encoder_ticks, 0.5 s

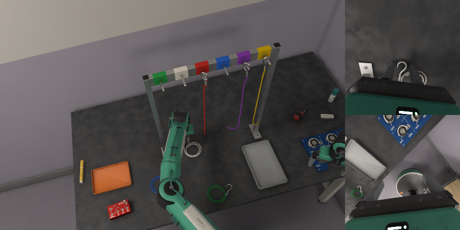R joints 110 6 -89 78 -71 97 -107, 573 74 225, 0 0 -100, 0 -100 0, 110. L joints 99 66 -110 55 99 -83 -163, 607 707 12, -1 0 -100, 48 -88 -1, 39. Torso joints 446. Camera -50 358 1365, 48 28 -83, 37 -92 -10
3302,2120,1033,2938,1241,3150,834,110,3174,2794,799,2669,3179,1102,190,39,446

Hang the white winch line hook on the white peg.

3302,2119,1033,2937,1241,3150,833,110,3171,2794,799,2668,3180,1103,189,0,446
